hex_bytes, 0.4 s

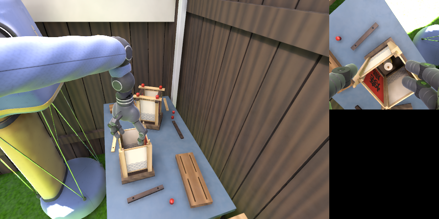R -131 521 496, -1 100 0, -92 -1 39, 81, tips 0 -59 177, 15 46 177, -15 43 174. Base. Camera 1626, 3 60 80, 100 -5 0

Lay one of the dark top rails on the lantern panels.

8D562381F7E57ECB8BAC88008AE78180074A75F80076C793800800800
